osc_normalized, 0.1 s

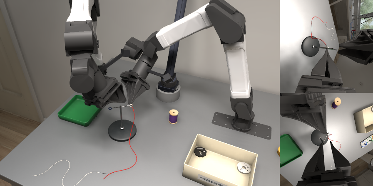R 259 -74 150, -17 33 -93, 22 93 29, 24. L 224 -56 117, 83 -17 -53, 38 -52 76, 0. Camera 789 239 645, -72 -33 -61, -41 91 -1

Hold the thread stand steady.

[0.000, -0.019, -0.002, -0.030, 0.081, -0.164, 0.36, 0.000, 0.000, 0.000, 0.000, 0.000, 0.000, 1.00]
